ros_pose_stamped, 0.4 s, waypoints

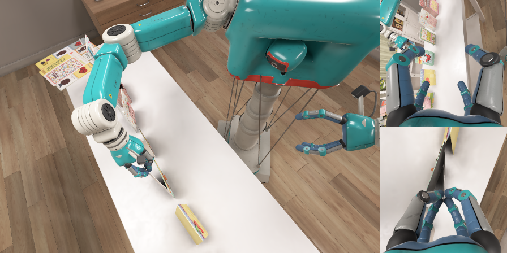R 550 -396 148, 21 36 -91, 33 -90 -28, 5, tips 0 -8 123, 11 0 123, 0 10 123, -11 0 123. L 408 5 247, -13 -85 -51, -96 24 -15, 91, tips 0 55 124, 50 0 123, 0 -50 123, -50 0 123. Camera 678 -204 683, -47 -15 -87, -20 98 -6
right_pose: {position: {x: 0.5499, y: -0.3957, z: 0.1482}, orientation: {x: -0.965, y: -0.149, z: -0.133, w: 0.167}}
right_gripper: {position: 0.0048}
right_thumb: {thumb_x: 0.0000, thumb_y: -0.0080, thumb_z: 0.1232}
right_index: {index_x: 0.0107, index_y: 0.0000, index_z: 0.1231}
right_middle: {middle_x: 0.0000, middle_y: 0.0102, middle_z: 0.1232}
right_ring: {ring_x: -0.0106, ring_y: 0.0000, ring_z: 0.1230}
left_pose: {position: {x: 0.4077, y: 0.0048, z: 0.2471}, orientation: {x: 0.505, y: -0.707, z: 0.353, w: 0.346}}
left_gripper: {position: 0.0912}
left_thumb: {thumb_x: 0.0000, thumb_y: 0.0547, thumb_z: 0.1235}
left_index: {index_x: 0.0499, index_y: 0.0000, index_z: 0.1235}
left_middle: {middle_x: 0.0000, middle_y: -0.0499, middle_z: 0.1235}
left_ring: {ring_x: -0.0499, ring_y: 0.0000, ring_z: 0.1235}

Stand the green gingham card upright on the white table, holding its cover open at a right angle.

right_pose: {position: {x: 0.5498, y: -0.3956, z: 0.1480}, orientation: {x: -0.965, y: -0.149, z: -0.133, w: 0.167}}
right_gripper: {position: 0.0000}
right_thumb: {thumb_x: 0.0000, thumb_y: -0.0058, thumb_z: 0.1232}
right_index: {index_x: 0.0072, index_y: 0.0000, index_z: 0.1229}
right_middle: {middle_x: 0.0000, middle_y: 0.0069, middle_z: 0.1229}
right_ring: {ring_x: -0.0045, ring_y: 0.0000, ring_z: 0.1234}
left_pose: {position: {x: 0.4091, y: -0.0186, z: 0.2467}, orientation: {x: 0.572, y: -0.671, z: 0.393, w: 0.261}}
left_gripper: {position: 0.0620}
left_thumb: {thumb_x: 0.0000, thumb_y: 0.0416, thumb_z: 0.1236}
left_index: {index_x: 0.0315, index_y: 0.0000, index_z: 0.1235}
left_middle: {middle_x: 0.0000, middle_y: -0.0315, middle_z: 0.1235}
left_ring: {ring_x: -0.0315, ring_y: 0.0000, ring_z: 0.1235}
